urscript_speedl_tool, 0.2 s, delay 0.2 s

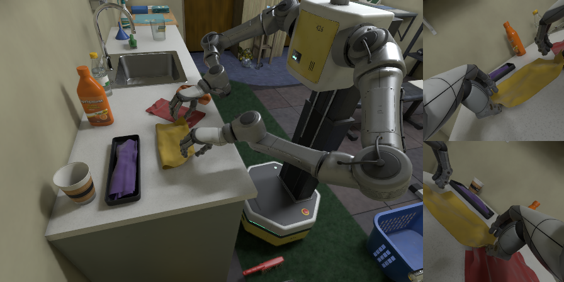R -118 540 766, -38 91 -16, -79 -41 -46, 28, tips 15 28 134, 25 72 136, 6 73 135, -11 73 131. L -53 541 558, -44 89 6, 90 44 6, 29, tips 15 -28 135, 25 -73 135, 7 -73 135, -11 -73 132. Base. Camera 1505, 2 66 75, 100 -3 0

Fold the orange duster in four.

speedl(in_tool([-0.074, -0.023, -0.122, 0.22, 0.04, 0.01]), a=5) # right
rq_move(185) # right
set_thumb([0.000, 0.000, 0.000]) # right
set_index([0.000, 0.000, 0.000]) # right
set_middle([0.000, 0.000, 0.000]) # right
set_ring([0.000, 0.000, 0.000]) # right
speedl(in_tool([0.057, -0.024, -0.099, -0.23, 0.01, 0.11]), a=5) # left
rq_move(184) # left
set_thumb([0.000, 0.000, 0.000]) # left
set_index([0.000, 0.000, 0.000]) # left
set_middle([0.000, 0.000, 0.000]) # left
set_ring([0.000, 0.000, 0.000]) # left
set_base([0.000, 0.000, 0.00])
